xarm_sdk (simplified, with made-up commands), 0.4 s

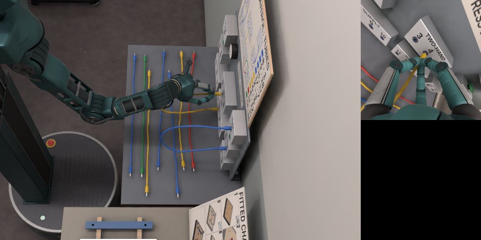R 640 45 1027, 87 10 -48, 26 -92 28, 0, tips 0 -9 153, 3 1 151, -8 5 153. Base. Camera 426 -769 2428, 7 45 -89, 100 -3 6
arm.set_servo_cartesian([639.9, 45.3, 1027.1, 149.9, -55.9, 41.5])
arm.set_gripper_position(0)
arm.move_thumb(0.0, -9.3, 153.0)
arm.move_index(2.5, 1.5, 151.5)
arm.move_middle(-8.2, 4.7, 153.3)
base.move(0.0, 0.0, 0.0)

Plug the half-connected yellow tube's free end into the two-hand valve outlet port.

arm.set_servo_cartesian([663.5, 45.1, 1026.5, 147.5, -57.5, 43.2])
arm.set_gripper_position(216)
arm.move_thumb(0.0, 20.3, 132.5)
arm.move_index(-28.0, -16.4, 121.8)
arm.move_middle(27.3, -15.8, 120.7)
base.move(-0.1, 0.0, 0.0)
